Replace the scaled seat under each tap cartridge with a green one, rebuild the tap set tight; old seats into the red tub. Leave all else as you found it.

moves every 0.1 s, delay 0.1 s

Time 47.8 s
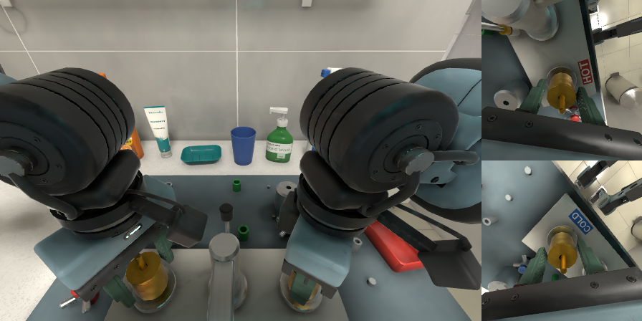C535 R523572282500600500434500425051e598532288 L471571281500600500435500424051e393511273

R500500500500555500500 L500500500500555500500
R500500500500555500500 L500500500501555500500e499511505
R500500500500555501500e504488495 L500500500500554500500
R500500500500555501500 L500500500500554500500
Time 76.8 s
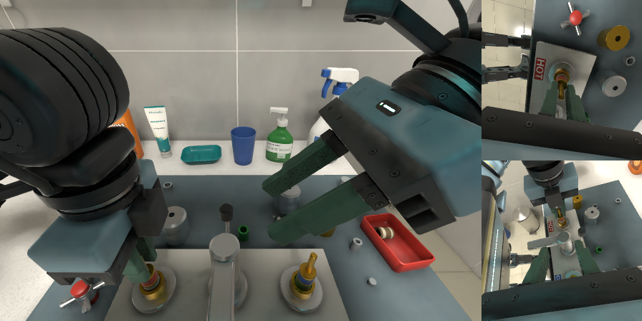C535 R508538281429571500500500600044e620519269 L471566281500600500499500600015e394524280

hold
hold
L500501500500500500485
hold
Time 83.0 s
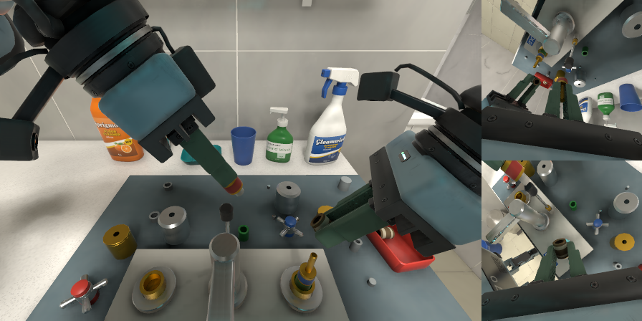C535 R530555287454588514552514584020e628520260 L499539295546588514450513586007e400515279

R533511508493516492500 L507519517494486507500
R533511508494516492500 L507520516494486507500
R533511508494516492500e508510493 L506521515494485508500e520494506
R534510508493516492500 L505521514494485508500e520494505
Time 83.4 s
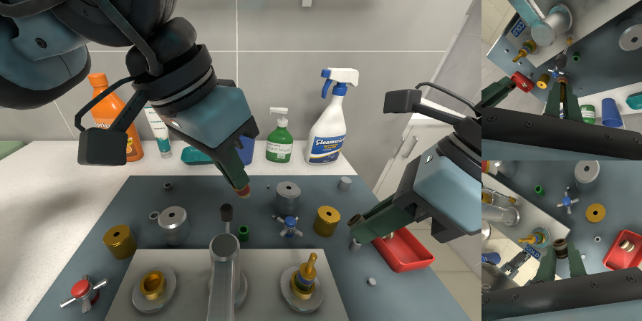C535 R544560291468594515573515567020e632523256 L502548302532594514431513571007e409513283

R533510507493516492500 L505522512494486508500
R533510507494516492500 L504524510494486508500
R533511507494516492500 L503525508494485507500
R533510507493516492500 L502524506494485507500
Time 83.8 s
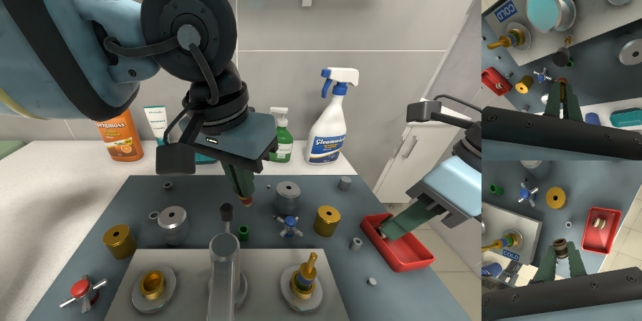C535 R557563294481597512587511549020e634525253 L503557307519598511417510555007e416513285

R530509506493516492500 L500521504494486508500
R526508505493517492500 L499518502494486508500
R520507503494516492500 L499514500494485508500
R514504502494514493500 L498510499494487507500
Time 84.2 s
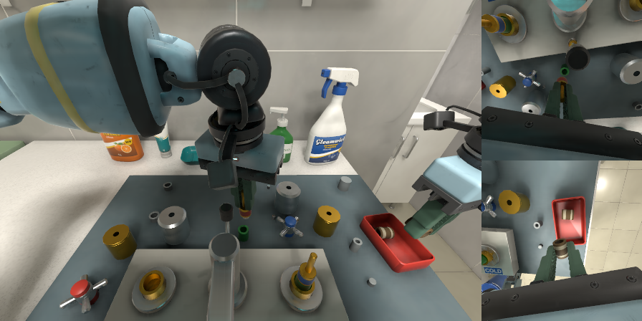C535 R571568296496600503598503522020e635527252 L503567308504600503405503531007e425514288

R508502501496509496500 L499505499497492504500
hold
hold
hold
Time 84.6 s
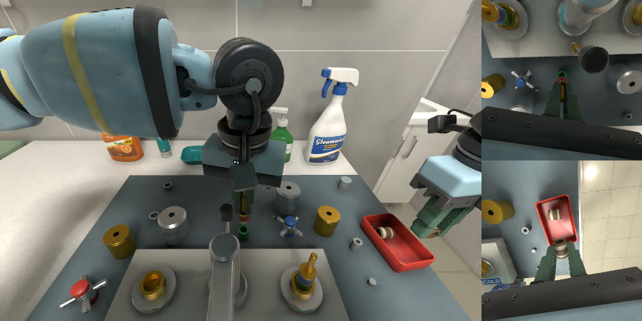C535 R573568296500600500599500513020e635527253 L503568308500600501403500524007e427514288

hold
hold
L500499500499500500500
R500499500
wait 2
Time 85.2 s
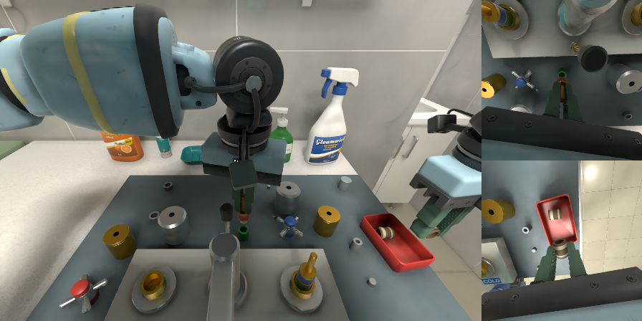C535 R573568296500600500599500514020e635527253 L503568308500600500403500524007e427514288

hold
R500510500e500499499 L500505500
R500520500 L500509500
R500527500 L500511500
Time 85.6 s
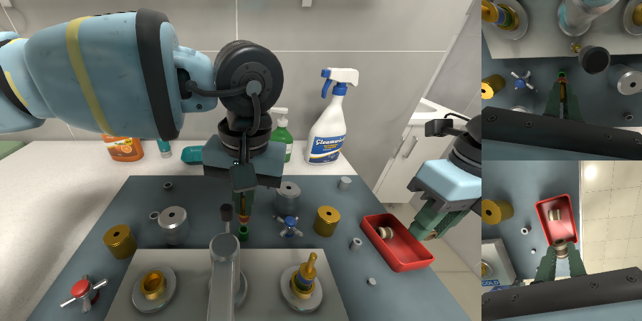C535 R573572297500600500599500514020e635527253 L503570308500600500403500525007e427515289

R500531500 L500511501
R501528500 L500510501
R500523500 L500509500
R500517500 L500511499
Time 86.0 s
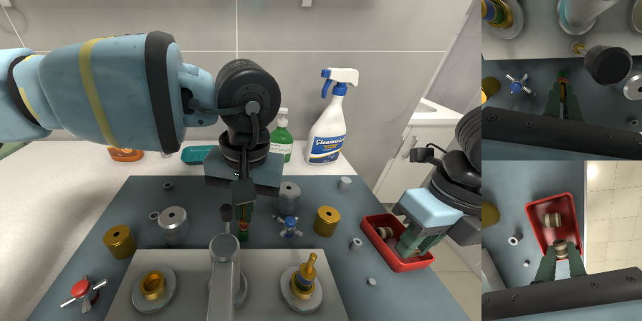C535 R573584296500600500599500514020e636532253 L503575308500600500403500525007e427517290

R500511500 L500513500
R500505500 L500516500
R500503500500501500510 L500517500
R500503500500501500507 L500515500
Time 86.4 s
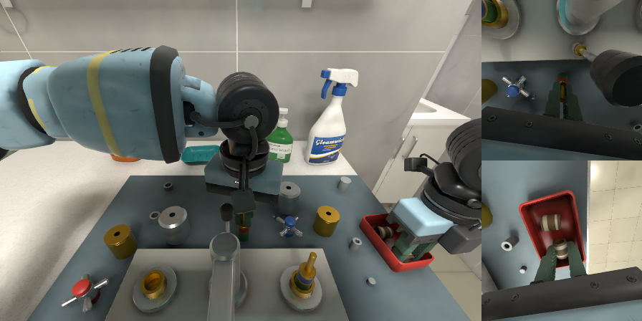C535 R573587297500600500599500513022e636534254 L503577309500600501403500524007e427519291

hold
R500500502
L500514500
L500506500
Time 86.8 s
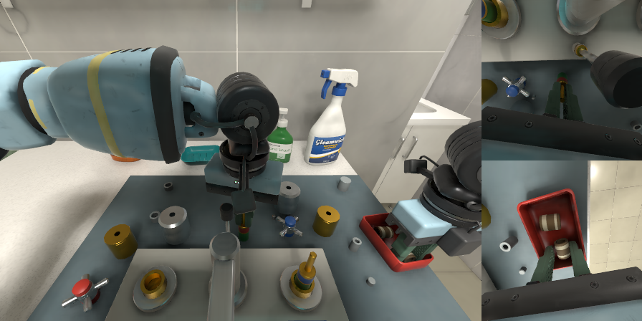C535 R573588297500600500599500513027e636534254 L503577309500600501403500524007e427519291

L500497500
L500488500500502500500
R500497500 L499479499500505500500e499488495
R499488499 L498474498500511500500
